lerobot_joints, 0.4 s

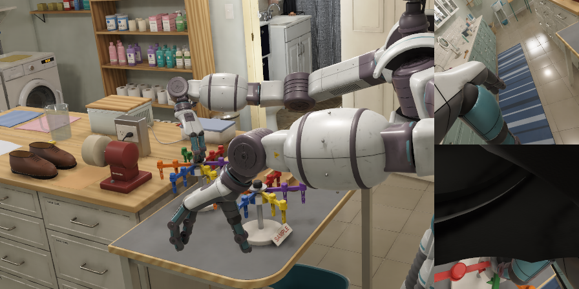R joints 74 21 -44 48 85 -107 -103, 789 -198 195, 0 1 -100, -56 83 1, 22, tips 21 34 153, 33 77 154, 9 77 154. L joints 84 113 -80 123 84 -46 15, 423 601 335, 0 0 -100, -100 0 0, 119, tips 21 14 152, 30 -130 154, 6 -130 154. Torso joints 554. Base. Camera 2 1582 952, 35 -87 -35, -94 -33 -9
{"right_j1.pos": 74.2, "right_j2.pos": 21.5, "right_j3.pos": -44.4, "right_j4.pos": 47.7, "right_j5.pos": 85.3, "right_j6.pos": -107.1, "right_j7.pos": -102.7, "right_grip.pos": 19, "right_thumb_x.pos": 21.2, "right_thumb_y.pos": 34.2, "right_thumb_z.pos": 153.4, "right_index_x.pos": 33.4, "right_index_y.pos": 76.9, "right_index_z.pos": 154.3, "right_middle_x.pos": 9.3, "right_middle_y.pos": 77.0, "right_middle_z.pos": 154.1, "left_j1.pos": 83.9, "left_j2.pos": 113.0, "left_j3.pos": -80.1, "left_j4.pos": 123.1, "left_j5.pos": 83.7, "left_j6.pos": -46.0, "left_j7.pos": 14.5, "left_grip.pos": 100, "left_thumb_x.pos": 21.5, "left_thumb_y.pos": 13.6, "left_thumb_z.pos": 151.9, "left_index_x.pos": 29.9, "left_index_y.pos": -129.7, "left_index_z.pos": 153.6, "left_middle_x.pos": 5.8, "left_middle_y.pos": -130.2, "left_middle_z.pos": 154.5, "t1.pos": 553.8, "forward.pos": 0.0, "left.pos": 0.0, "turn_left.pos": 0.0}

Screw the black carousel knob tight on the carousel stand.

{"right_j1.pos": 66.2, "right_j2.pos": 28.0, "right_j3.pos": -39.0, "right_j4.pos": 63.2, "right_j5.pos": 84.3, "right_j6.pos": -91.3, "right_j7.pos": -72.6, "right_grip.pos": 5, "right_thumb_x.pos": 23.0, "right_thumb_y.pos": 46.2, "right_thumb_z.pos": 149.9, "right_index_x.pos": 32.7, "right_index_y.pos": 72.9, "right_index_z.pos": 153.4, "right_middle_x.pos": 8.6, "right_middle_y.pos": 72.5, "right_middle_z.pos": 152.2, "left_j1.pos": 83.8, "left_j2.pos": 112.9, "left_j3.pos": -80.2, "left_j4.pos": 123.0, "left_j5.pos": 83.6, "left_j6.pos": -46.0, "left_j7.pos": 14.6, "left_grip.pos": 100, "left_thumb_x.pos": 21.5, "left_thumb_y.pos": 13.6, "left_thumb_z.pos": 151.9, "left_index_x.pos": 29.9, "left_index_y.pos": -129.7, "left_index_z.pos": 153.6, "left_middle_x.pos": 5.8, "left_middle_y.pos": -130.2, "left_middle_z.pos": 154.5, "t1.pos": 554.5, "forward.pos": 0.1, "left.pos": -0.1, "turn_left.pos": 0.0}
